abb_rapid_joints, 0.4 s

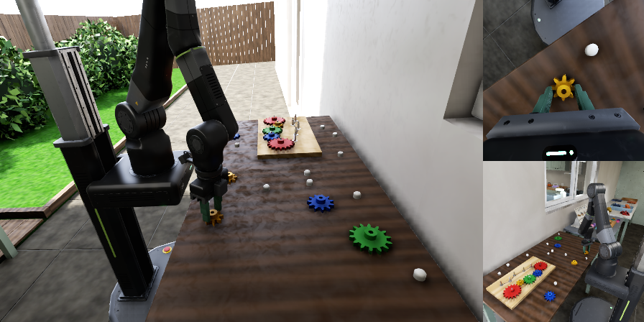R joints 32 41 116 0 27 -4, 295 -224 29, -8 4 -100, 47 88 0, 44. Torso joints 462. Base. Camera 441 -816 490, -8 89 -46, 100 4 -8
MoveAbsJ [31.9,41.3,116.5,-0.4,27.3,-3.5], vmax, fine, tool0;
g_MoveTo 44.0;
Set_torso [462.1];
Set_base [0.0,0.0,0.0];

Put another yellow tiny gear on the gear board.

MoveAbsJ [32.0,41.9,116.5,-0.4,26.6,-3.6], vmax, fine, tool0;
g_MoveTo 4.0;
Set_base [-0.1,0.1,0.0];
